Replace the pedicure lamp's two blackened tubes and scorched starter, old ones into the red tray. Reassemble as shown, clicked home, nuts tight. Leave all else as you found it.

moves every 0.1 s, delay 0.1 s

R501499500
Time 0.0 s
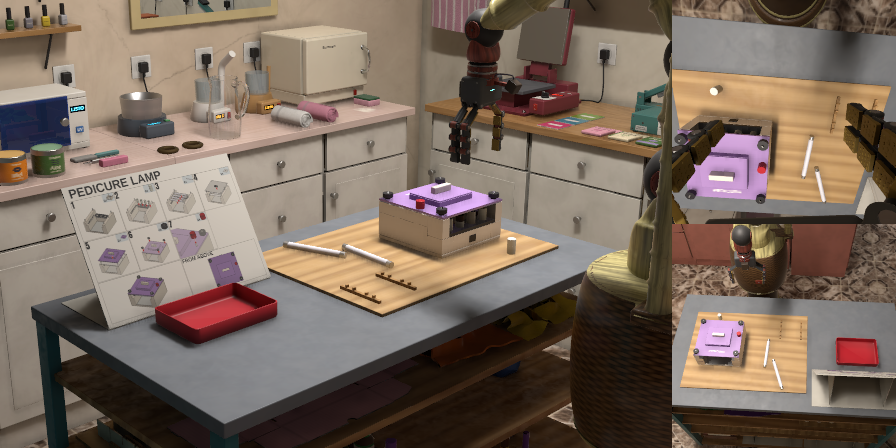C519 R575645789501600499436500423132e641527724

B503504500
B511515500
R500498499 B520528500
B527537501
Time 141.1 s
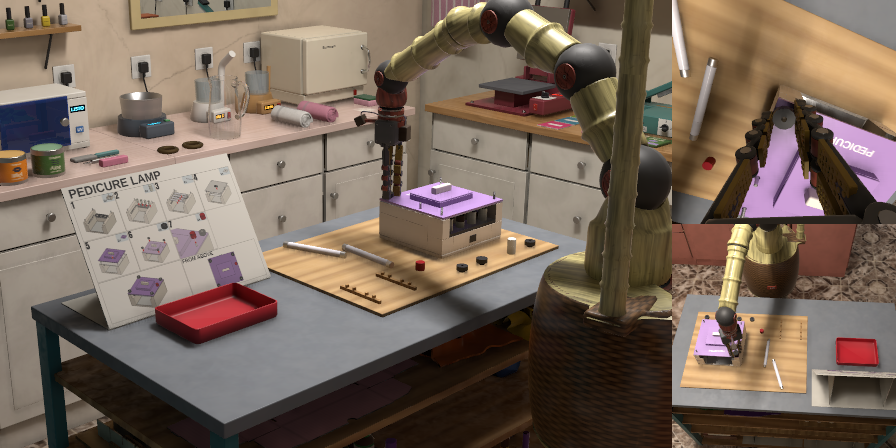C519 R530682852500600499539500592026e586568773

R500498499501467500500
R500498499501452500500
R500498499501442500500
R500498499501439500500
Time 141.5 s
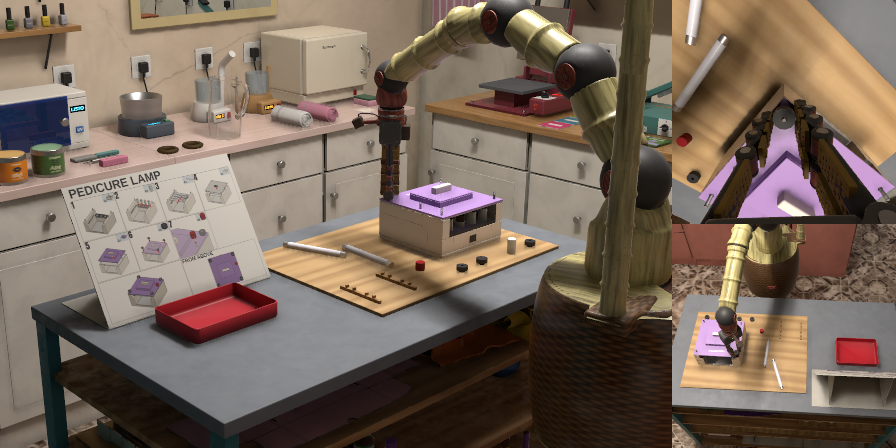C519 R530682852500600500498500600025e586568773

R500498498501439500500
R500498498501438500500
R501498498500438500500
R501498497500438499500
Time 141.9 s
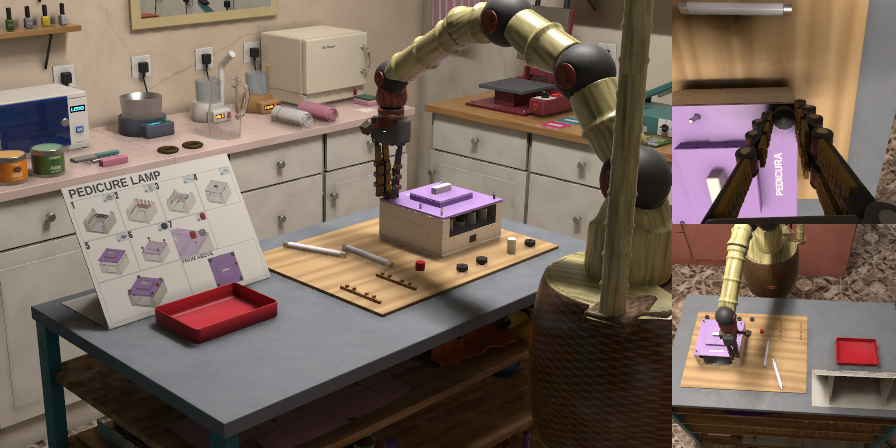C519 R530682852500600500423500564025e586568773

R501498497500439499500
R501498497500438499500
R502498497500438499500
R502498497500438499500
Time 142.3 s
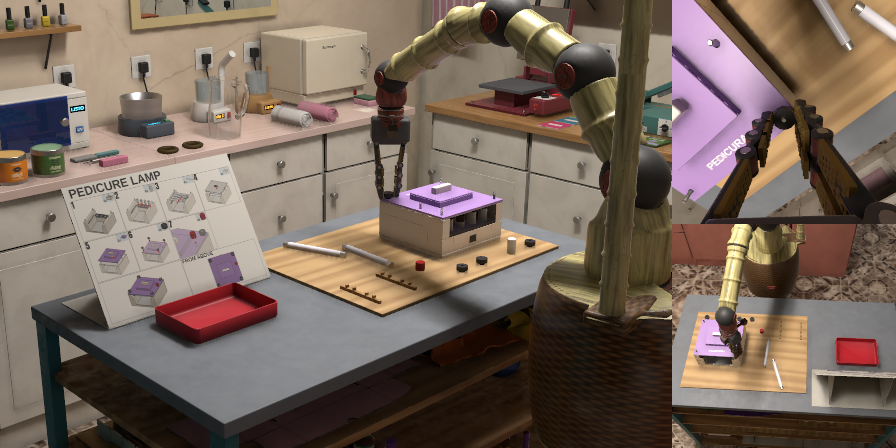C519 R530682852499600500404499472025e587568773

R503498497500439499500
R503498497500439498500
R503498497501438498500
R503498497501438499500
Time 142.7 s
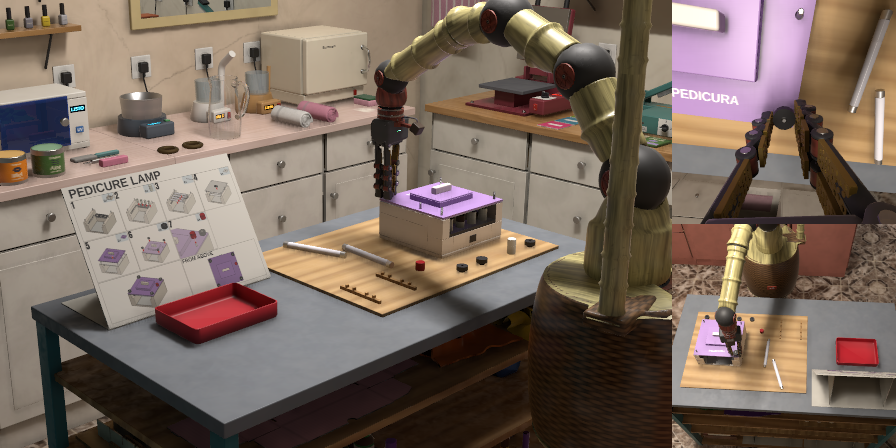C519 R529682852499600500449499414025e587568773

R503498498500438499504
R503498498501439499500
R503498498501439498500
R503498499501438499500
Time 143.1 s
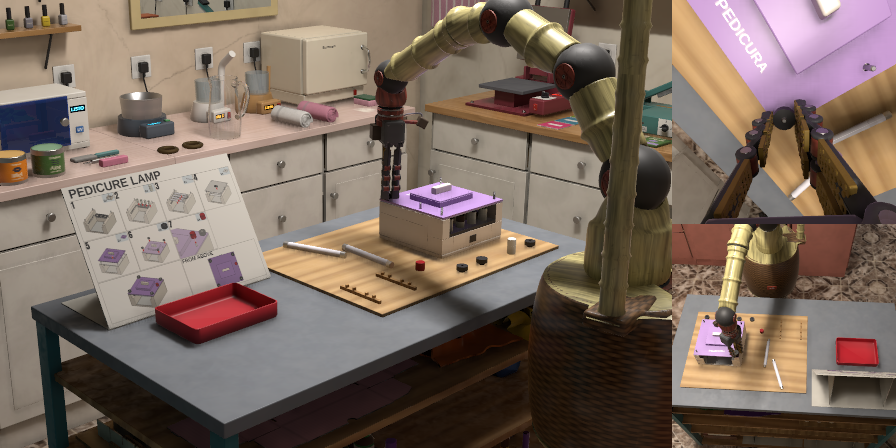C519 R529682852499600500533500406025e587568773

R503498499501438499500
R503498499501438499500
R503498499501445499500
R503498500501456499500
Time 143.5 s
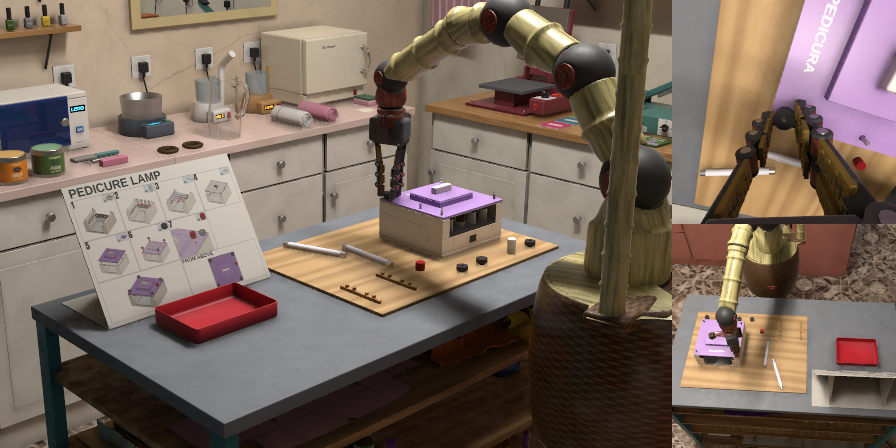C519 R529682851500600500597500474025e587568773

R503498500501472499510
R503498500501487499500
hold
hold
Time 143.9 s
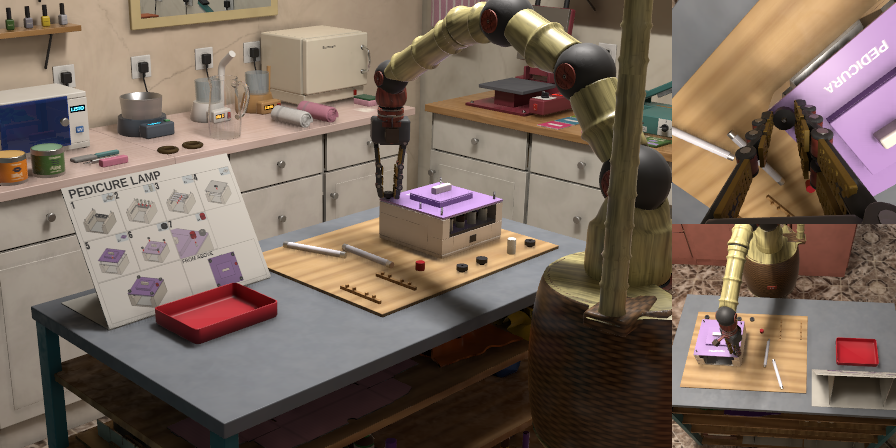C519 R530682851500600500600500508025e587568773

hold
hold
hold
R500499498500500500500
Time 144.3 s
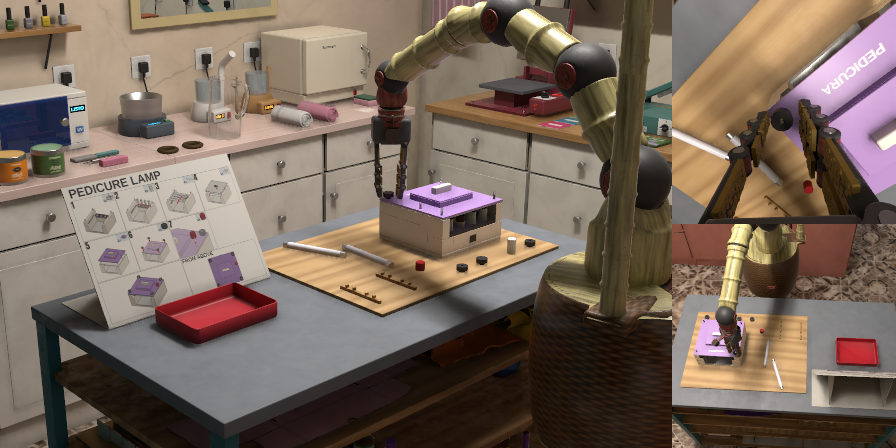C519 R530682852500600500600500508035e587568773

hold
hold
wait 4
R500497498
hold
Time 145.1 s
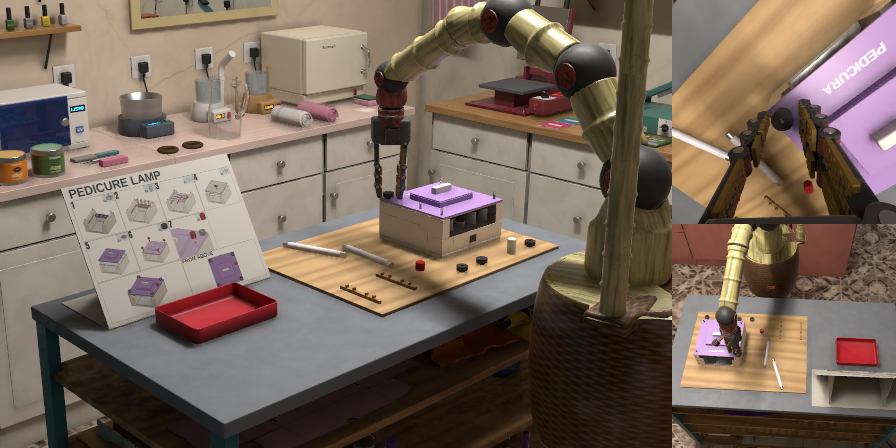C519 R530682852500600500600500508035e586568773

hold
hold
R501499499500512500500
R501499499500526500500
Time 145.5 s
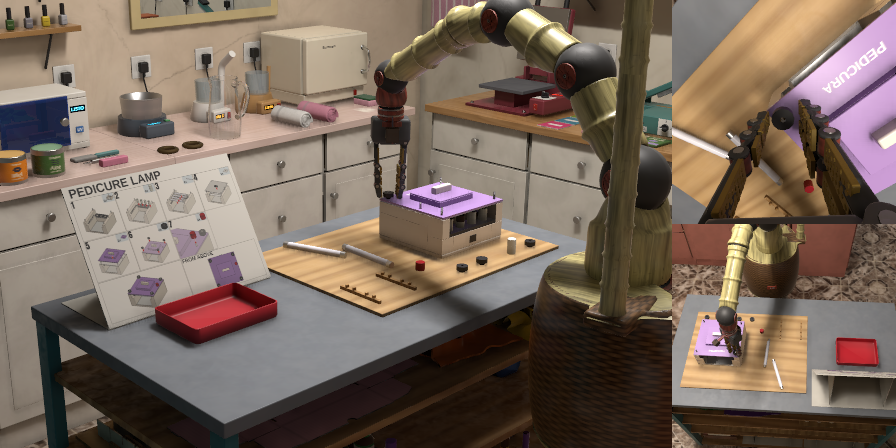C519 R530682851500600500600500507035e586568773

R501498499500543501500
R500498499500554501500
R501498498500560501500
R500498498499561500500
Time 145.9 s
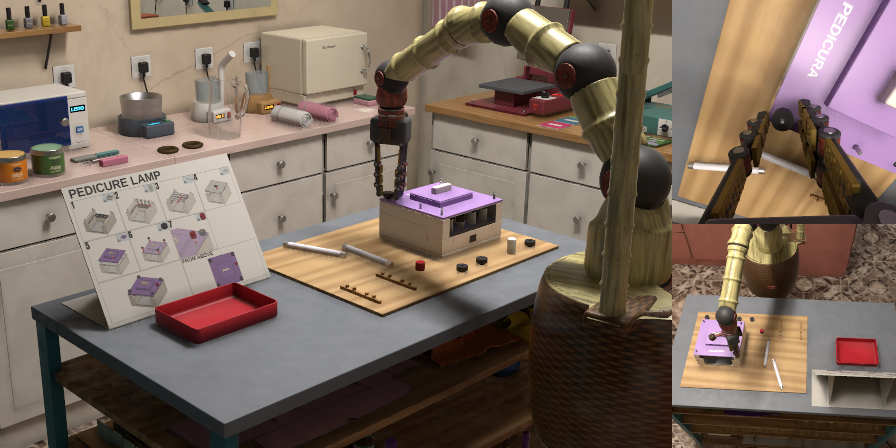C519 R530682852500600500590500456035e587568773

R500498499499562500500
R500498499500562500500
R501499499500562501500
R501498498500561501500
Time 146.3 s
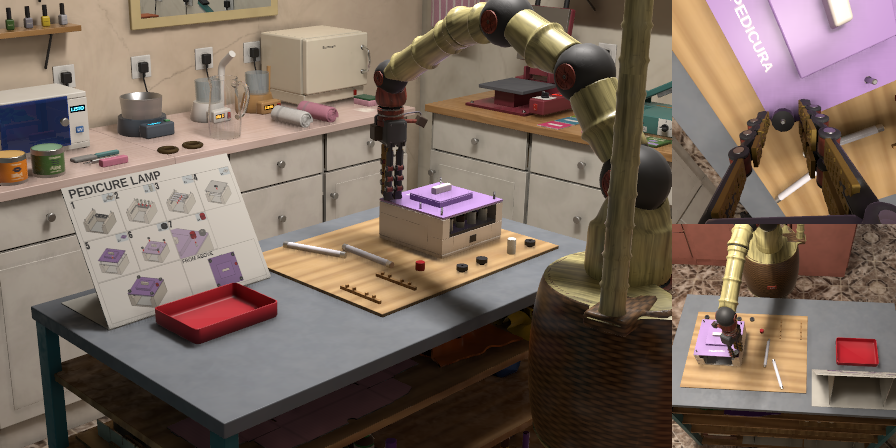C519 R530682852500600500514500401035e586568773

R501498499500561501500
R500498499500561500500
R501498499499562500500
R501498498499562501500
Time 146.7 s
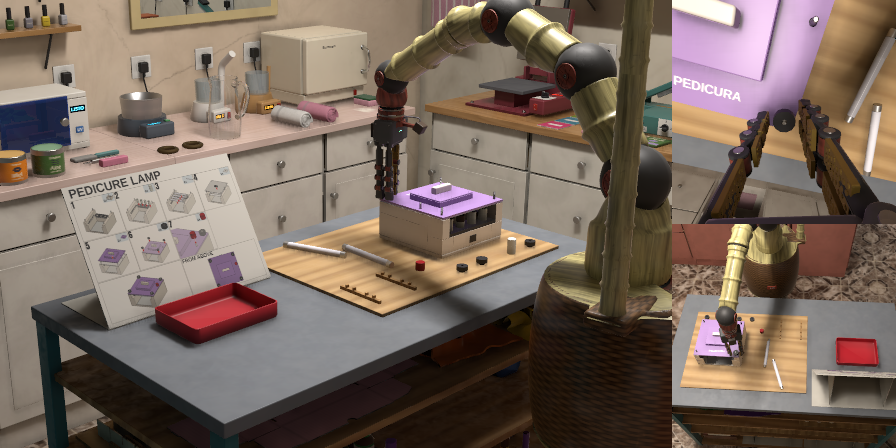C519 R530682852500600500442500418035e586568773

R501498499500562501500
R501498498500561500500
R500498498500561500500
R500498499500561501500
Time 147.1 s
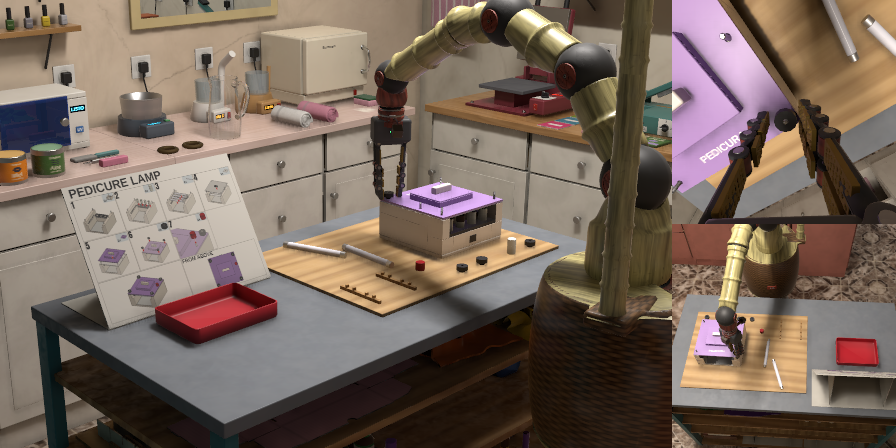C519 R530682852500600500400500491035e586568773

R500498499500562501500
R501498499500562501500
R501498498500562501500
R501498498499561501500
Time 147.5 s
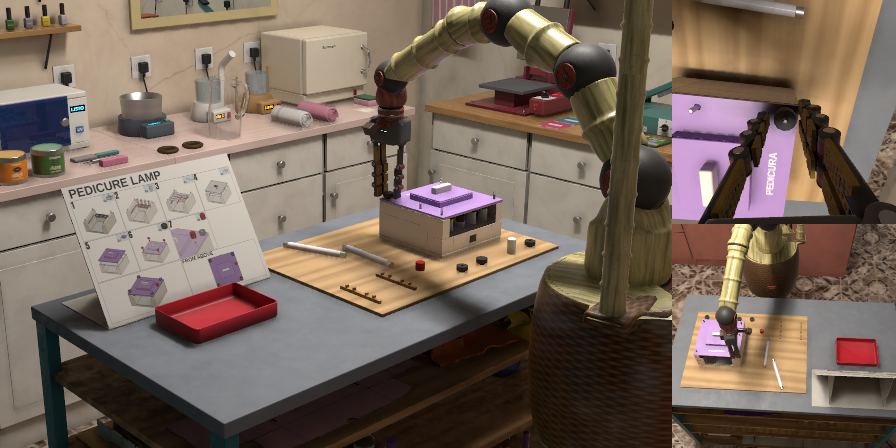C519 R530682852500600500429500570035e586568773

R500498499499561501500
R500498499500559500500
R501499499500550500500
R501498498500537500483
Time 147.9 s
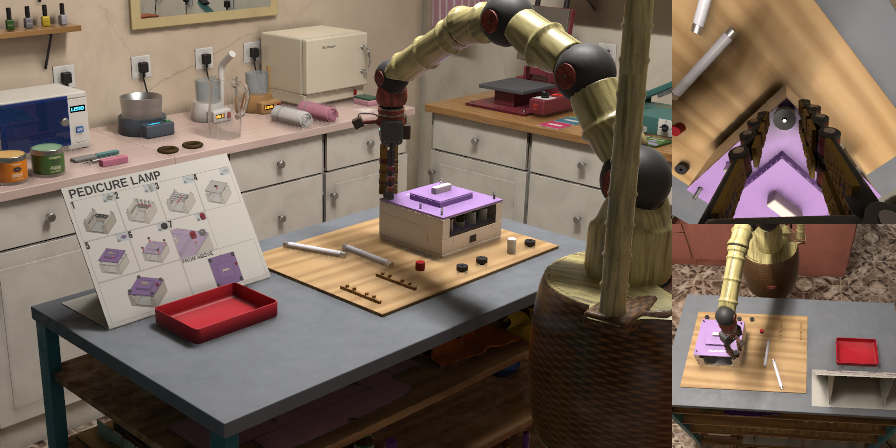C519 R530682852500600500506500600035e586568773

R501498499500520500500
hold
hold
hold
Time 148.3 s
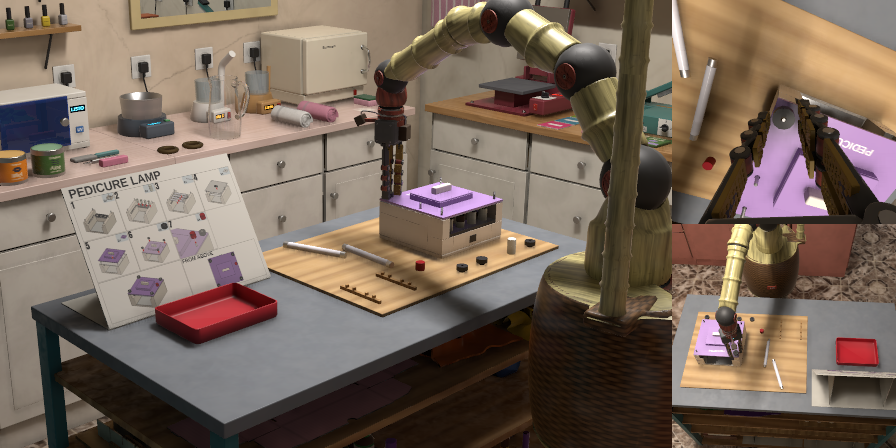C519 R530682852500600500540500592031e586568773

hold
hold
hold
R500498499500498500500
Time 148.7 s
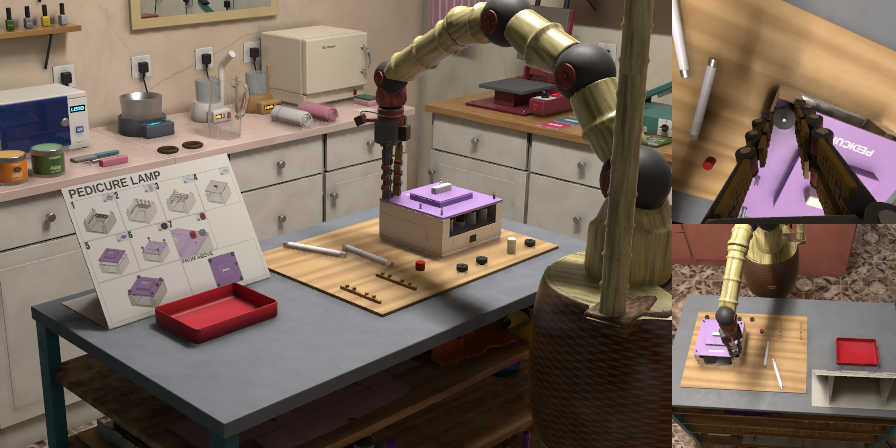C519 R530682851500600500540500592025e586568773

R500498499500488500500
R500498499501475500500
R500498499501459500504
R500498499501447500500
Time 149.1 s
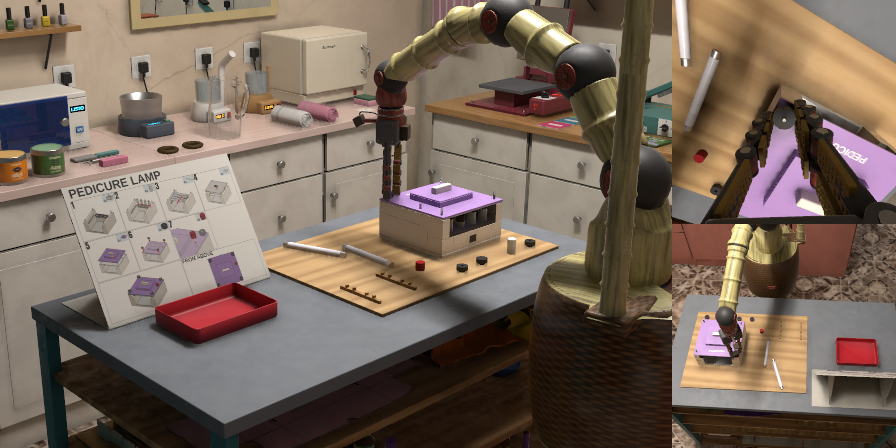C519 R530682852500600500517500599025e586568773

R500498498500440500500
R500498498500438500500
R500498498501438500500
R500498497501438500500
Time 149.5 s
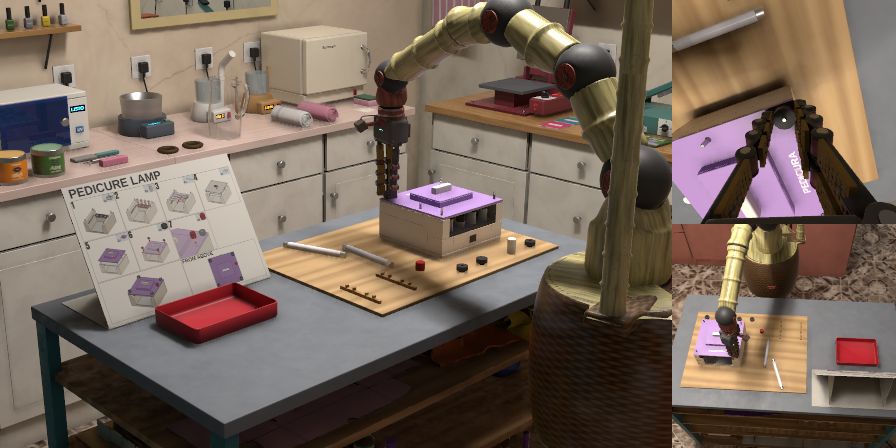C519 R530682852500600500438500579025e586568773

R501498497501439500500
R501498497500439499500
R501498496500438499500
R501498496500438499500
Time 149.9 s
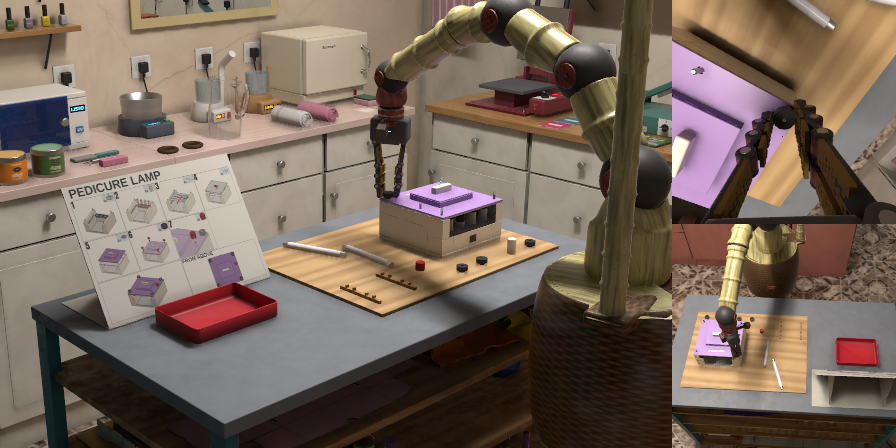C519 R530682852500600501400500504025e587567773

R502498496500438499500
R502498496500438499500
R502498496500439498500
R502498497500439498500
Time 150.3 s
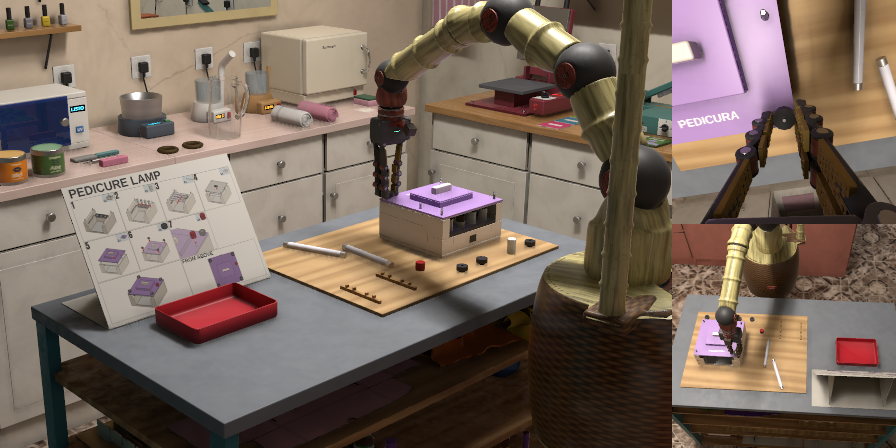C519 R529682852499600501432500426025e587567773

R503498497500438498500
R503498497500438499500
R503498497500438499500
R503498497501439498500
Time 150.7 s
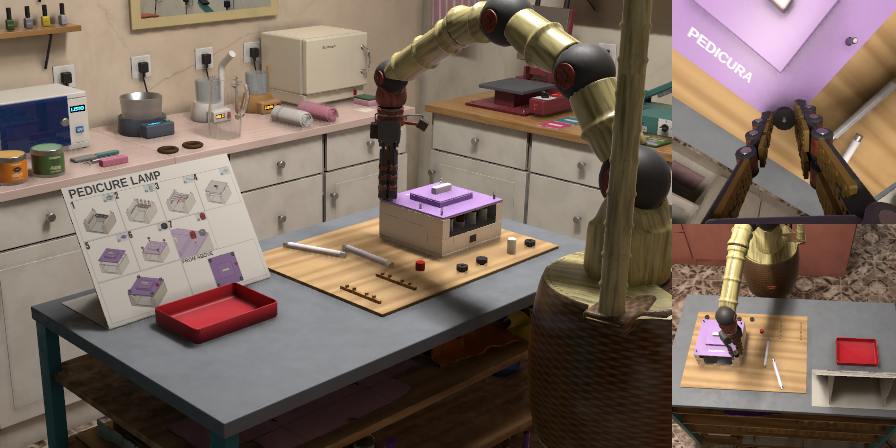C519 R529682852499600500501500400025e587567773

R503498498501439498500
R503498498501438499500
R503498498500438499500
R503498498501440499500
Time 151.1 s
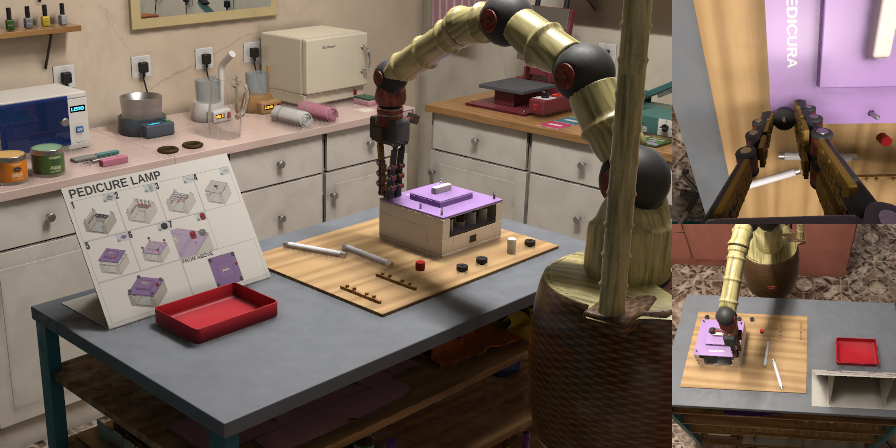C519 R529682852499600500584500445025e587568773

R503498499501450499500
R503498499500464499510
R502498499500480499500
hold
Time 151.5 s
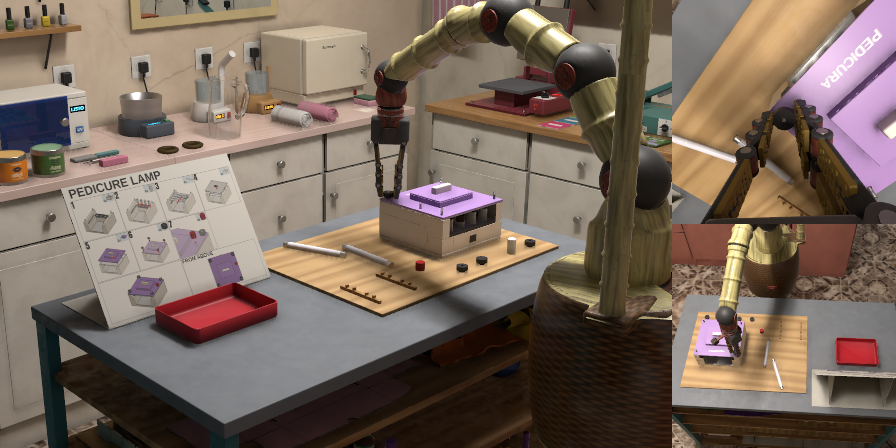C519 R530682851499600500600501505025e587568773

hold
hold
hold
hold
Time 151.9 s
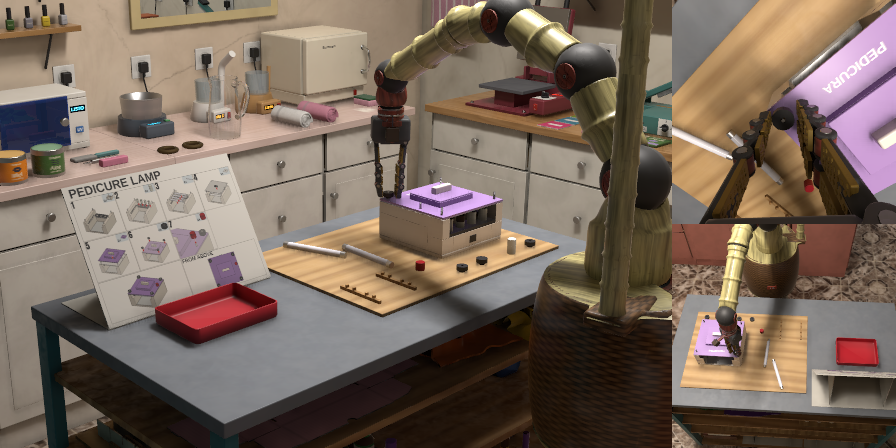C519 R530681852500600500600500508034e587568773

hold
R501498498500512500500
R501498498500526500500
R501498499500542501500
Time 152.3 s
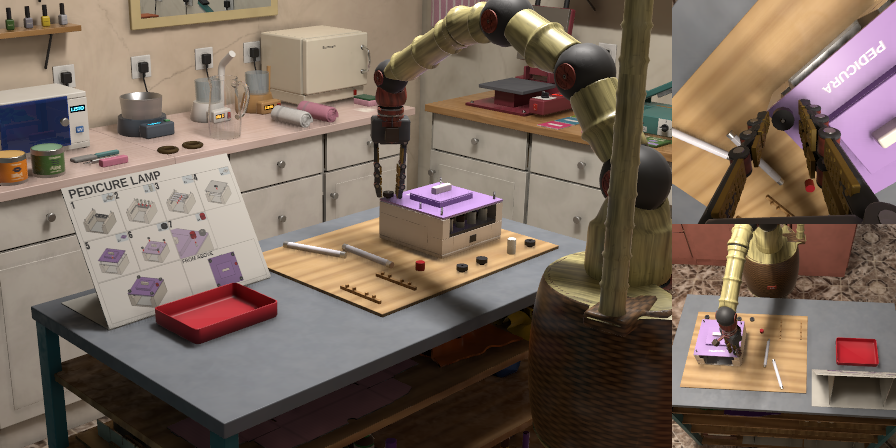C519 R530682852500600500600500503035e586568773

R500498499500554501500
R501498499500560500500
R501498498500562500500
R500498499500562500500
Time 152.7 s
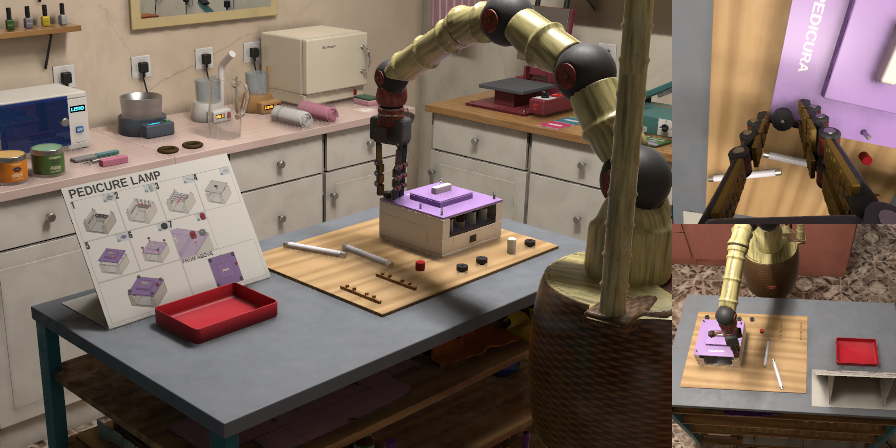C519 R530681852500600500578500438035e586568773

R500498499500562501500
R501498499500561501500
R501499498500561501500
R501498498499561501500
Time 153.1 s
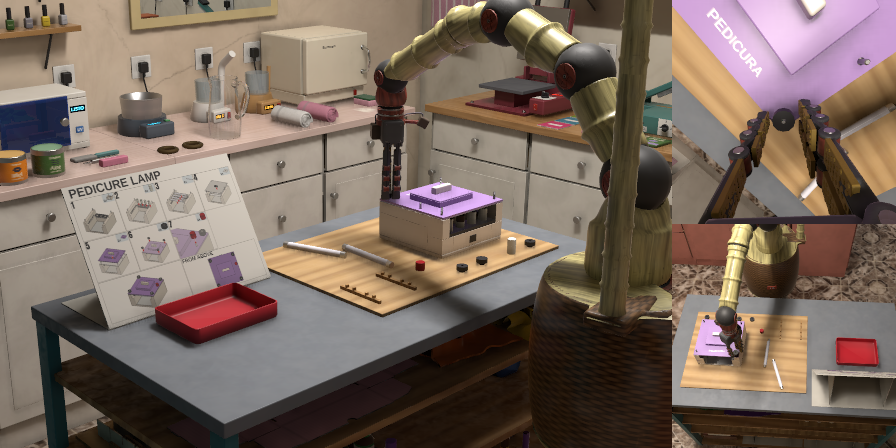C519 R530682852500600500493500400035e587567773

R500498498499562500500
R501498499500562500500
R500499499500562500500
R501498499500561501500
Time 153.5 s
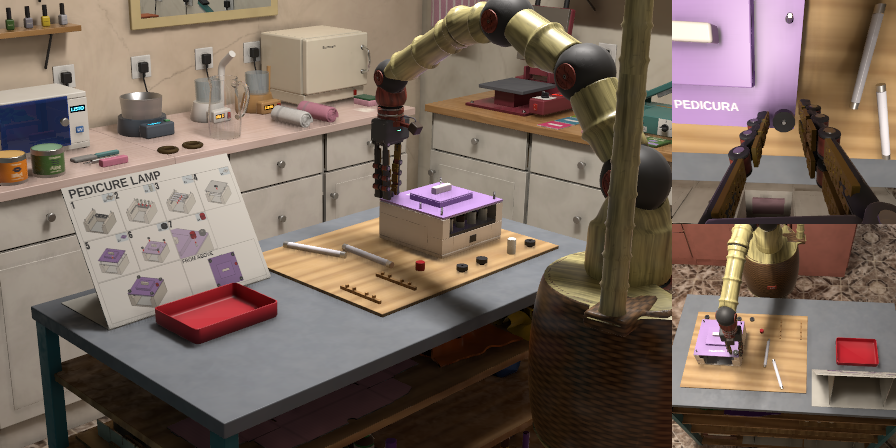C519 R530682851500600500419500441035e586568773

R501498499500561501500
R501498499500561501500
R500498498499562501500
R500498498499562501500
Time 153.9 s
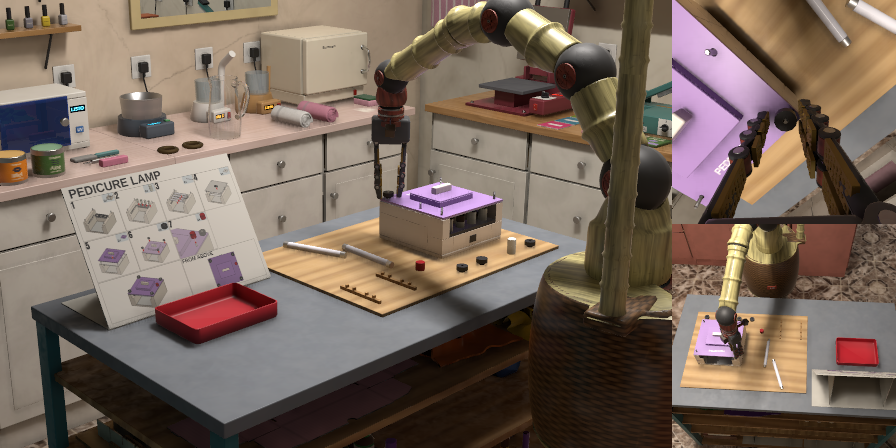C519 R530682852500600500401500513035e587568773

R501498499500562500500
R501498499500561500500
R500498499500561501500
R500498498500561501500
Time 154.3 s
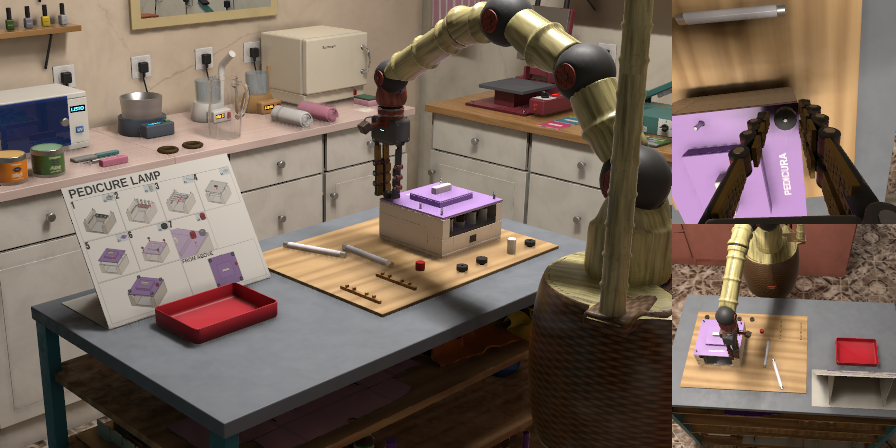C519 R530682852500600500446500584035e586568773

R501498498500560500500
R501498498500550500500
R500498499500537500483
R500498499500520501500
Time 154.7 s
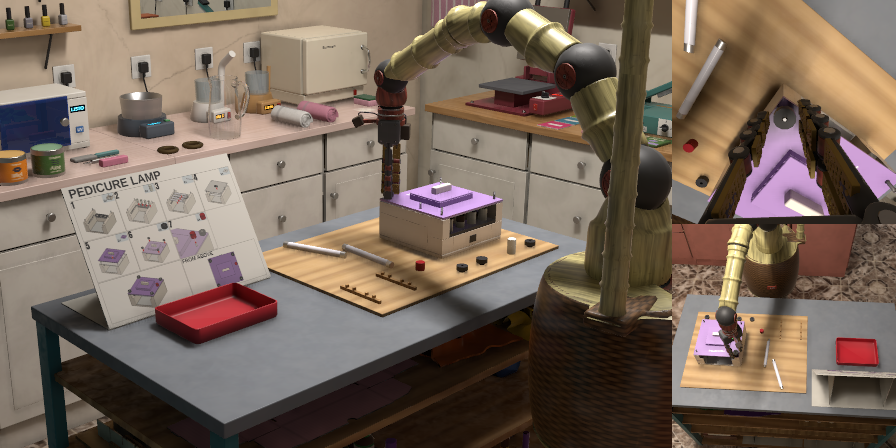C519 R530681851500600500523500597035e586568773

hold
hold
hold
hold
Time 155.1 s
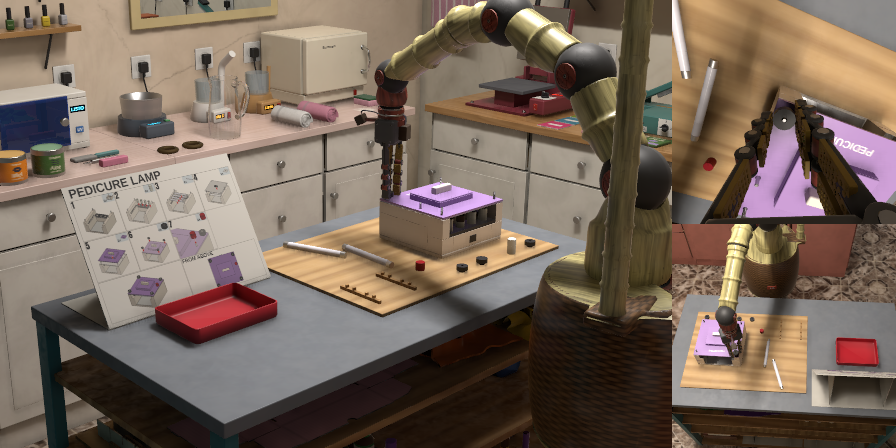C519 R530681852500600500540500592026e587567773

hold
hold
R501498499500498500504
R501498499500488499500
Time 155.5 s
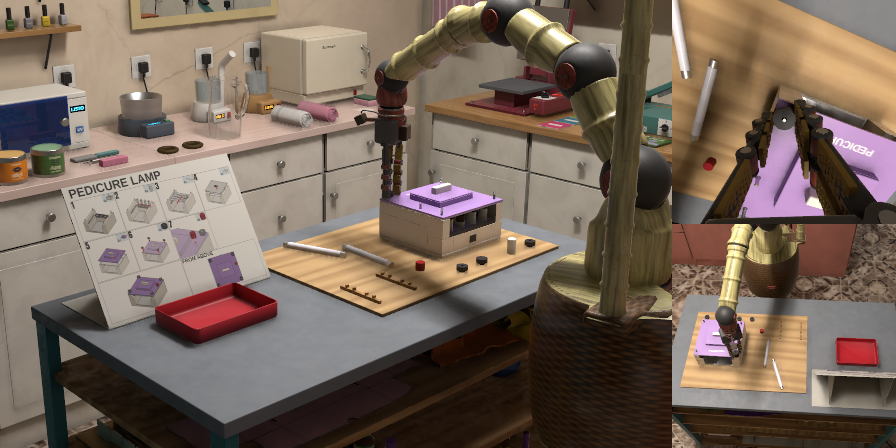C519 R530682852500600500540500592025e587567773

R501498499500475499500
R501498498501459500500
R501498498501446500500
R501498498501440500500
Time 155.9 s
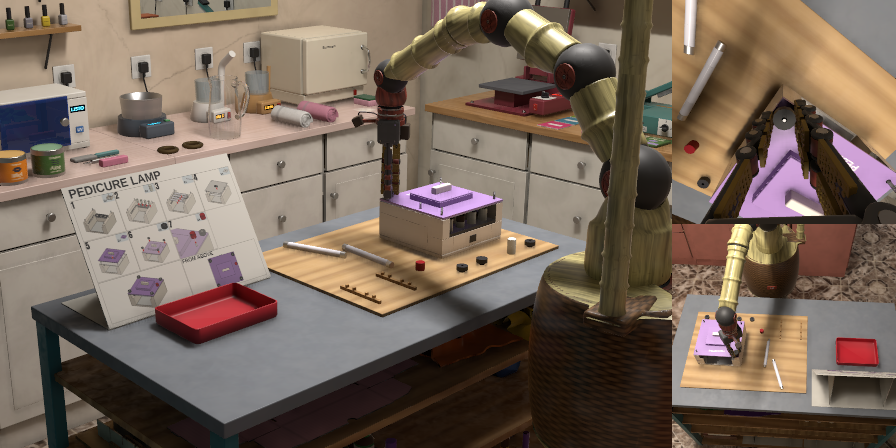C519 R530681852500600500508500600025e587568773

R501498498500438499500
R501498498500438499500
R501498498501438499500
R501498497501439499500
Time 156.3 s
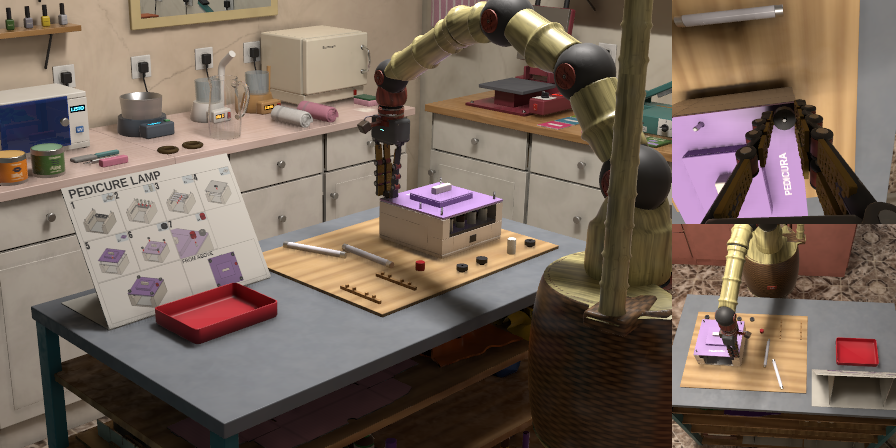C519 R530681852500600500423500564025e587567773

R501498497500439499500
R501498497500438499500
R501498497500438499500
R501498497500438499500
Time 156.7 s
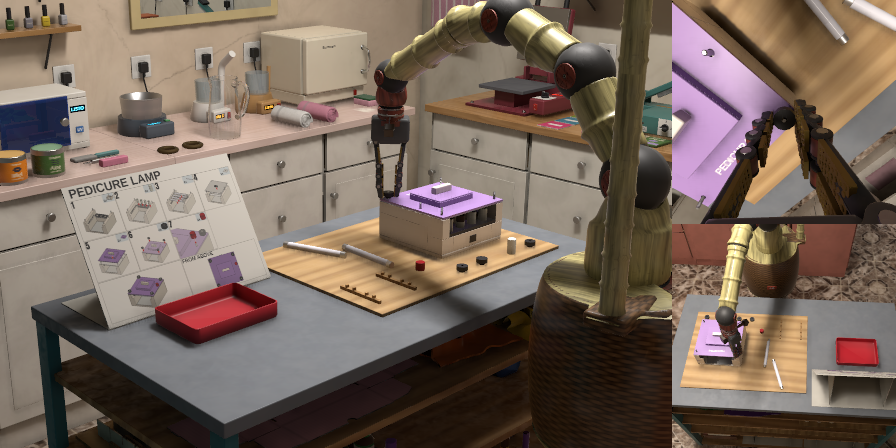C519 R530681852500600500400500493025e587567773

R502498497500439499500
R502498497500439498500
R502498497500438498500
R502498497501438498500
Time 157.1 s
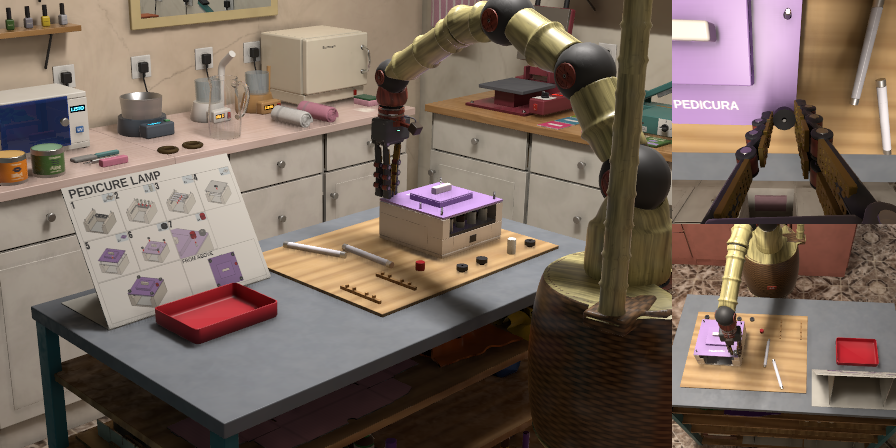C519 R529681852499600500449499414025e587567773

R502498497501438499500
R503498497501438499500
R503499497501438499500
R503499498501439499500
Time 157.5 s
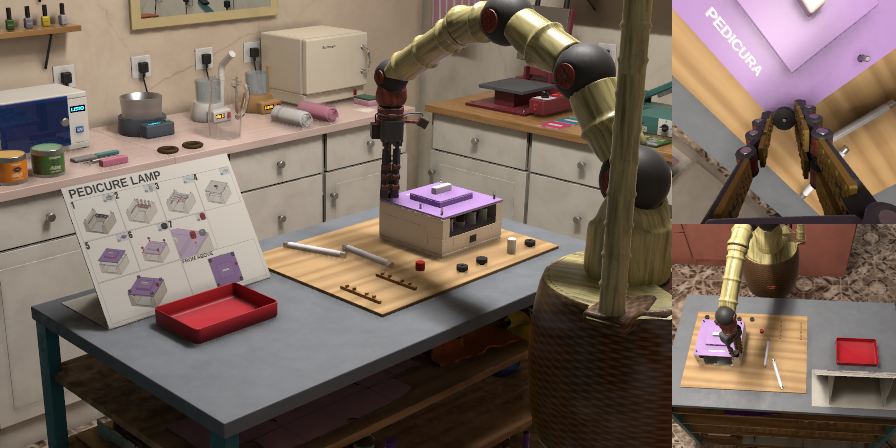C519 R529681852499600500523500403025e587567773

R503498498501439499500
R503498498501438499500
R503498498501440499500
R502498498501450499500
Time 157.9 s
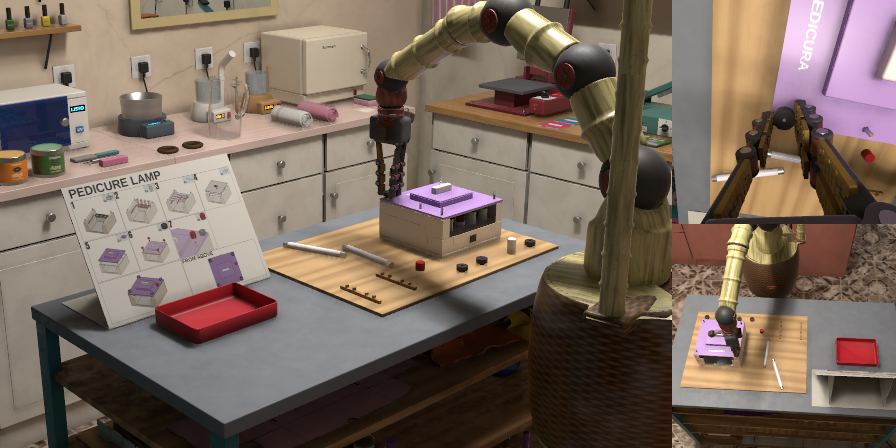C519 R529681852499600500593501464025e587567773

R502498499501464499510
R502499499501480499500
hold
R502499499500499499500
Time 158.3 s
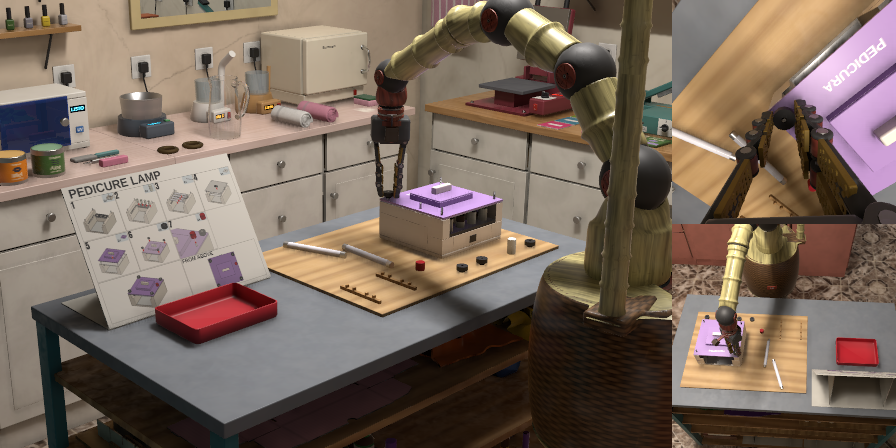C519 R530681851499600500600501508025e587567773

hold
hold
hold
hold
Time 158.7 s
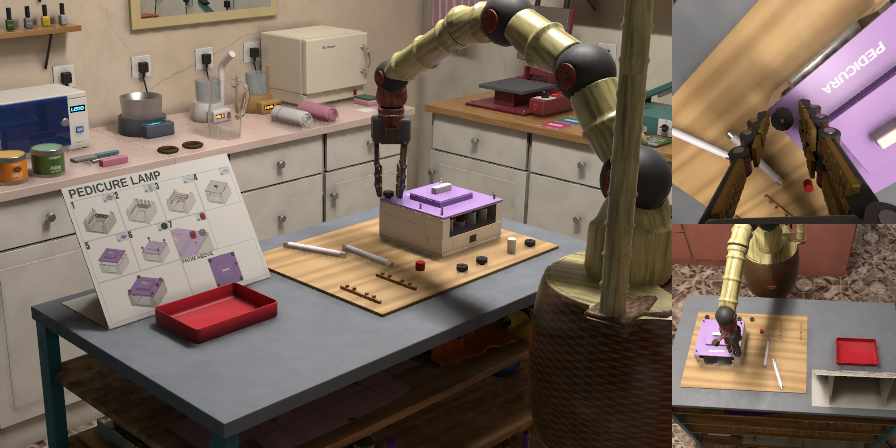C519 R530682852500600500600500508035e586568773

R500498498500512500500
R501497498500526501500
R501498499500542501500
R501498499500554500500
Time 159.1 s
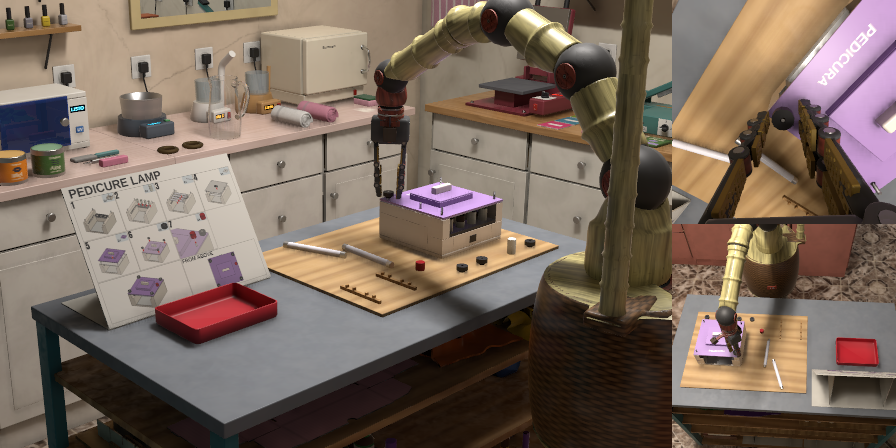C519 R530681851500600500597500475035e587567773

R500498499500560500500
R500498499500562500500
R500498498500562501500
R501498498500561501500
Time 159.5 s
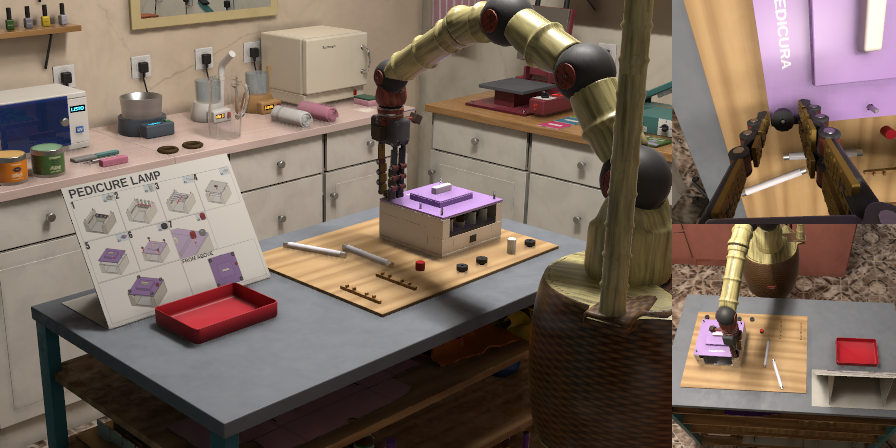C519 R530681851500600500545500411035e586567773

R501498499500561501500
R501498499499562500500
R500498499499562500500
R500498499500561500500
